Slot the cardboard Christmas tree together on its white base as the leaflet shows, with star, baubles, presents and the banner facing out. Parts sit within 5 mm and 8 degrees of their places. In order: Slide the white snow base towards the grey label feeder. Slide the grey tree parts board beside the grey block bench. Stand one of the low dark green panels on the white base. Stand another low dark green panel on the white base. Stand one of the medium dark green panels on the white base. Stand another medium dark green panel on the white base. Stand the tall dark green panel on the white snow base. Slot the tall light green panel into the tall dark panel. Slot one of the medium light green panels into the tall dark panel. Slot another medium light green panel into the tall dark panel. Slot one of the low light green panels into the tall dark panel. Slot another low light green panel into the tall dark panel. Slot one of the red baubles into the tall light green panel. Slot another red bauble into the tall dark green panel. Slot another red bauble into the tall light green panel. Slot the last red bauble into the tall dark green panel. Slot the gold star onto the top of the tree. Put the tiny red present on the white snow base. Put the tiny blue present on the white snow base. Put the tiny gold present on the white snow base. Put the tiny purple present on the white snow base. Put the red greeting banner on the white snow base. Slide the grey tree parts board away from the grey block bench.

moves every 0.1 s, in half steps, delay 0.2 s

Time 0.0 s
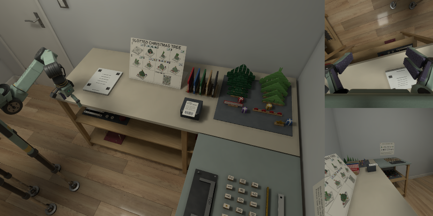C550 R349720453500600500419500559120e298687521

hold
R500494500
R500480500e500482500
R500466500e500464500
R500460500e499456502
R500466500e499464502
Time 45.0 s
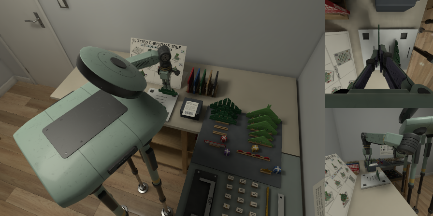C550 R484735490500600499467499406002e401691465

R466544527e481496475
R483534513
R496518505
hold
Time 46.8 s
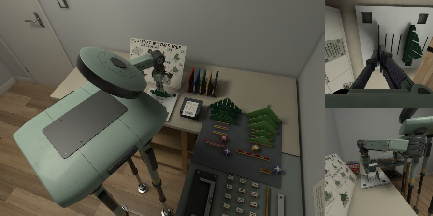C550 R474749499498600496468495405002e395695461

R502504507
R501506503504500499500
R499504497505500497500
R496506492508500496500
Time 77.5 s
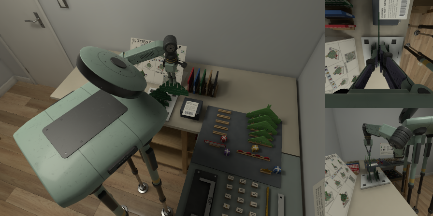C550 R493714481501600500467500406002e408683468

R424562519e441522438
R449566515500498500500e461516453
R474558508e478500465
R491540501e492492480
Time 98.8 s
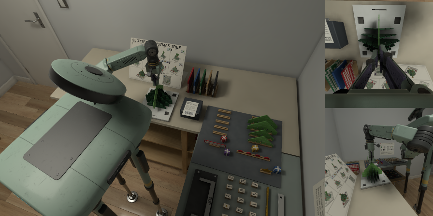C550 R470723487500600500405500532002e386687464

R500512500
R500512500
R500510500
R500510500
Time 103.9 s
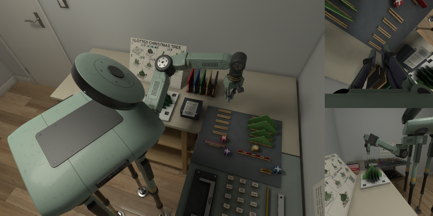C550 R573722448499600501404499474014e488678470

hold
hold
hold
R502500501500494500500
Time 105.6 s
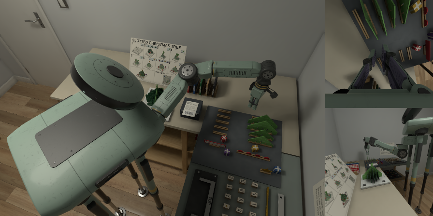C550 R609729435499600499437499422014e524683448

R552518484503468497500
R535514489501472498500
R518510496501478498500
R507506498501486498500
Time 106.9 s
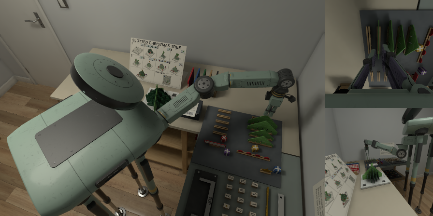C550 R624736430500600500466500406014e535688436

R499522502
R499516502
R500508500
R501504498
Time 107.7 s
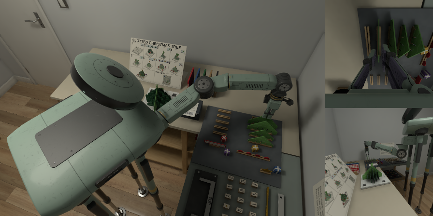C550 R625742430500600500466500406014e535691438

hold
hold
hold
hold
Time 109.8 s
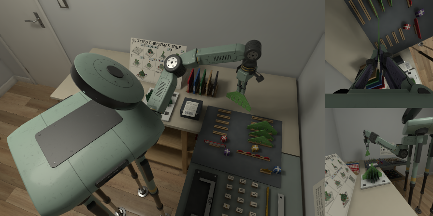C550 R581703446501600500421501438002e493671464

R397484537499520504500
R397486537499520504500
R396490539499520502500e404506516
R396492541499522502500e401508511
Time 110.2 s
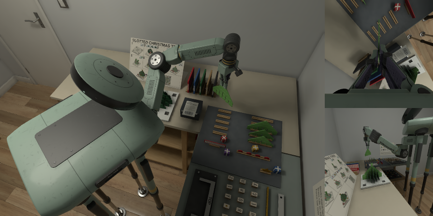C550 R562699453501600500414501449002e479671469

R396494539499522502500
R397496537499520502500
R397498537499520502500e410520499
R396500539499522502500e398506483
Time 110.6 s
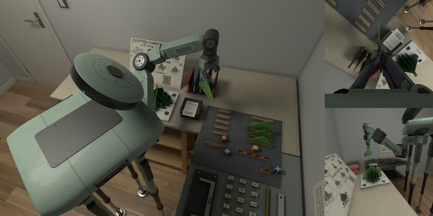C550 R537697462501600500406501465002e453675472

R396504539499522497500e389504473
R398506540501522492500e384508463
R396508539503524491500e382510454
R399510536504524493500e396514451
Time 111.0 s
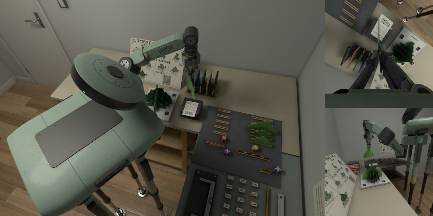C550 R518697469502600500402502479002e437677469

R397516537503528499500e406510446
R401520539503530505500e422504444
R406526536501532509500e435502449
R416530529499534510500e450500454
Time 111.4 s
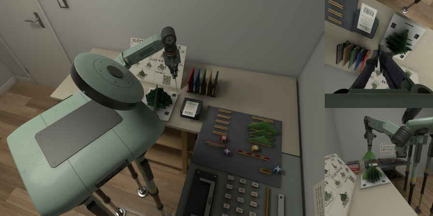C550 R497700477508600502400508497002e413680459

R437534523499532510500e466504470
R459532516499528508500e479502480
R480526508498522506500e488496485
R491518503499514502500e494494487
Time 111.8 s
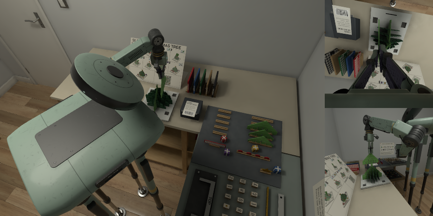C550 R478707484501600500403501523002e401681449

R497508501500508500500e496496492
R500502500
hold
hold
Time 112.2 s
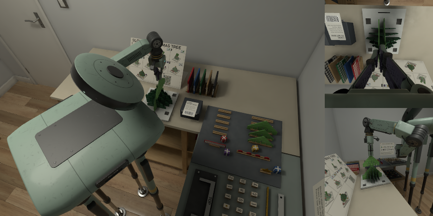C550 R476710485500600500405500532002e400680447

R500504500
R497508501
R497518501
R500526500
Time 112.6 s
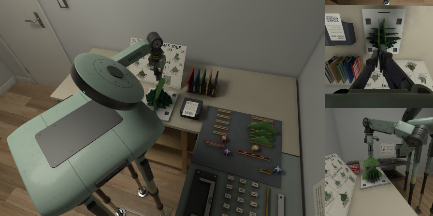C550 R476710485500600500405500532002e400680447

R502532501
R500536500
R498536499
R500536500
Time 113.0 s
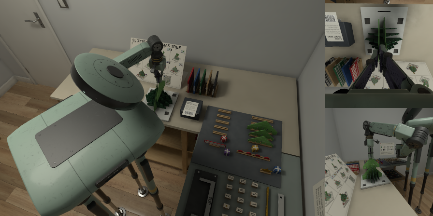C550 R476716485500600500405500532002e399683448

R500536500
R500536500
R500536500
R503536499e494512500
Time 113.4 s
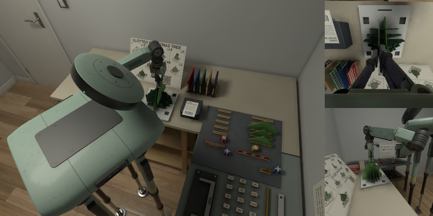C550 R476725485500600500405500532002e397688448

R503536499e494510498
R500534500
R500530500
R500524500
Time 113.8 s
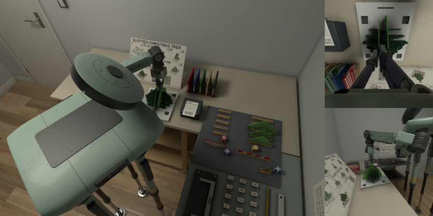C550 R476732485500600500405500532002e396690448

R500516500
R500508500500498500510
R500502500500498500503
R500500500500500500500
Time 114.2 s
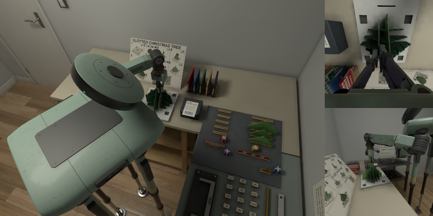C550 R476736485500600500405500532002e396693448

hold
hold
hold
hold
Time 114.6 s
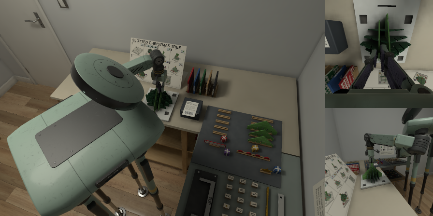C550 R476737485500600500405500532008e396693448

R500484500
R500464500500500500506
R500438500500498500500
R503426499500494500500
R517428493500482500500
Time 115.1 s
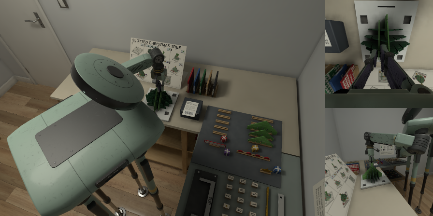C550 R476733485500600500405500532008e396691448

R535442484500470500500
R559458473500464500500e540460520
R582468464500462500500e555480544
R594482460500466500500e564490553
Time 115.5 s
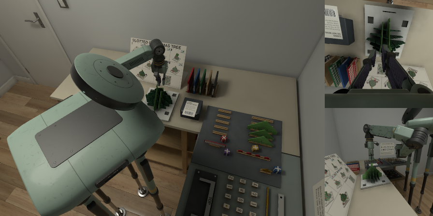C550 R480719483500600500402500520014e400682448

R599490455498468499500e575498559
R599498455498472499500e578494551
R602502454500474500500e588496553
R602506454500476500500e590494545
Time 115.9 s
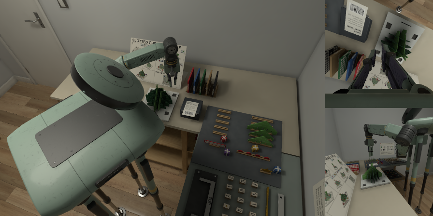C550 R498714475500600500400500494014e413679458

R602506454501476498500e589484532
R601508456501478498500e590478522
R601510456501478498500e599494527
R602514454501478498500e603504526
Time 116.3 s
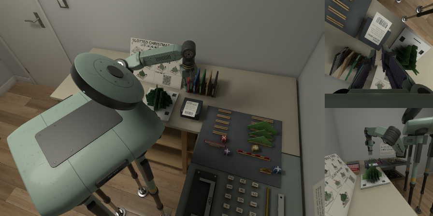C550 R520715465499600500403499476014e433676467

R601516456501480498500e608518525
R599516457501480498500e603512513
R599516457499480497500
R601516456501480498500e603504494
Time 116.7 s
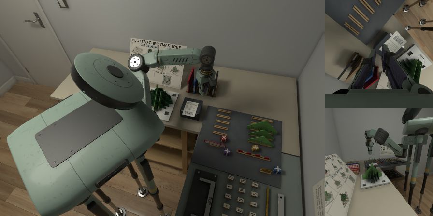C550 R542717455499600500408499461014e456676473

R601518456501480498500e608520494
R602522454501478498500e606516485
R599522457501478498500
R601520456501478498500
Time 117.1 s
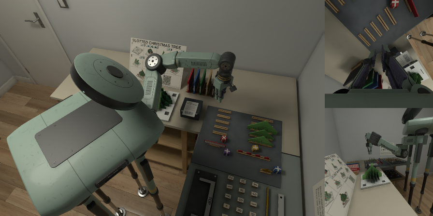C550 R563720446499600500415499448014e479678472

R601520458501478498500
R601522458501476498500
R598524459501474498500
R598524459501474496500
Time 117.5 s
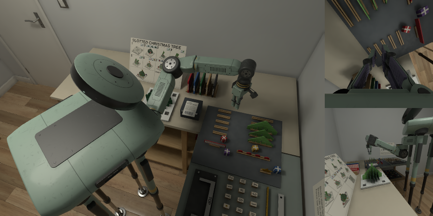C550 R584725436499600500424499434014e500679464

R601526458501472496500
R596526458501468498500
R588524464501464498500
R568520474501466498500
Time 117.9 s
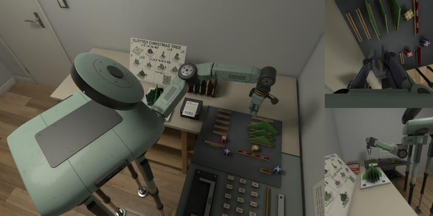C550 R607731425499600499441499419014e524683448

R543516485501470498500
R523508495501478496500
R511504499501486496500
R503502503501492498500
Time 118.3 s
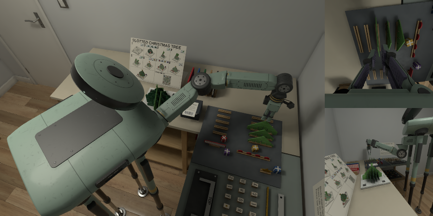C550 R620734420499600499462499408014e533686439

hold
R499500502
hold
R500500500
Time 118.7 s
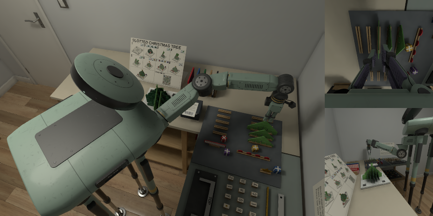C550 R621735420500600500466500406014e533686439

R500508500
R500516500
R499520502
R499520502
R500522500
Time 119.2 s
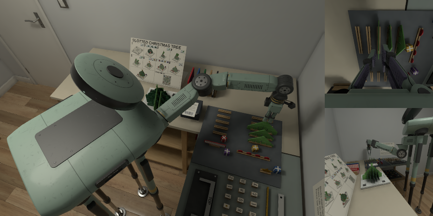C550 R621737420501600500466500406014e533687440

R501522498
R501514498
R500508500
hold
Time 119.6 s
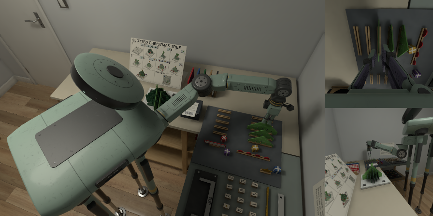C550 R621741420500600500466500406014e533689440

hold
R500500500500500500486
hold
hold
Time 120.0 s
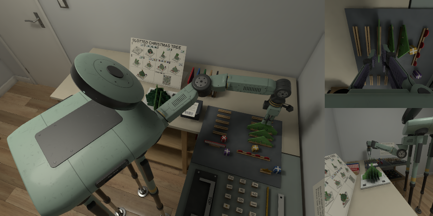C550 R621742420500600500466500406014e533689441

hold
hold
hold
hold
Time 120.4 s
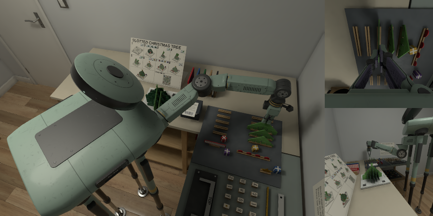C550 R621742420500600500466500406002e533689441

hold
R500486500
R497472501500496500500
R485460506500486500500
R470456515502474501500
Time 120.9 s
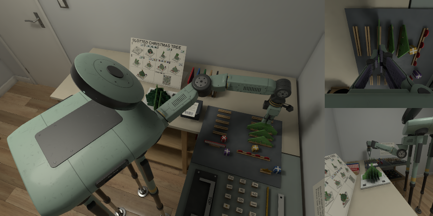C550 R621741420500600500466500406002e533689441

R444454530499468502500
R423454540499470502500
R413458547499472502500e422470564
R411462546499474502500e422486563
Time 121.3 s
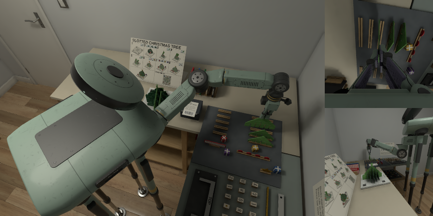C550 R614732423500600500482500402002e527683445

R411466546499476502500e418486557
R406468549499478502500e416494556
R406468549499480502500e417502552
R405470551499480502500e413500545
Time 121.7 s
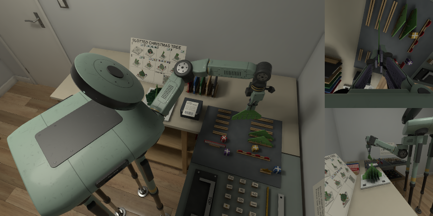C550 R596724433501600501501501400002e510678458

R405472551499480502500
R406474547499480502500
R406476549499480504500
R405476551499480504500
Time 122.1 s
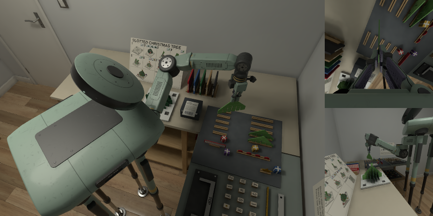C550 R576717443501600501516500401002e491677468

R406476549499480502500
R406476549499480502500
R403478550499478502500
R406480549497476501500
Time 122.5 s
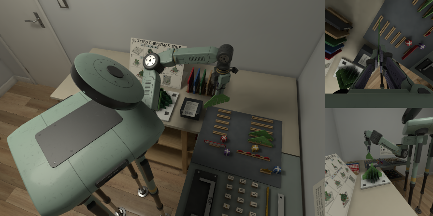C550 R556712453500600500530500405002e470674471

R405480551500472500500
R408482549499470502500
R426488539499470502500
R449492527499472502500
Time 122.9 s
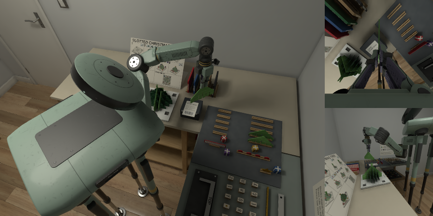C550 R536708464501600500547500412002e449674471

R474496515499478502500
R489500507500486500500
hold
R499500502500498500500
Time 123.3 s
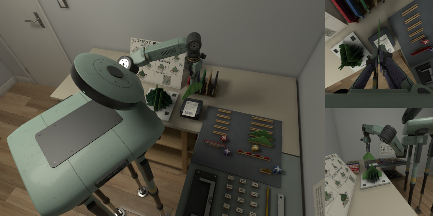C550 R524706470500600500563500423002e438673468

R500500500
hold
B499500501
B496498511
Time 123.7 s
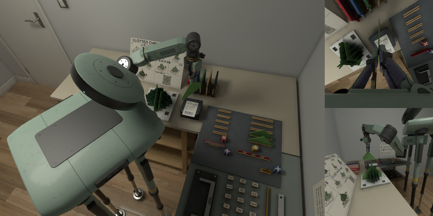C550 R523706470500600500566500425002e438673467

B492495528
B487493544
B484492552
B485492548
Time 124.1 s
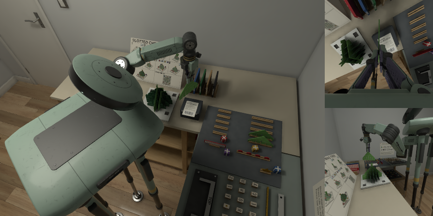C550 R516706473500600500570500428002e433673466

B489494535
B495497516
hold
hold
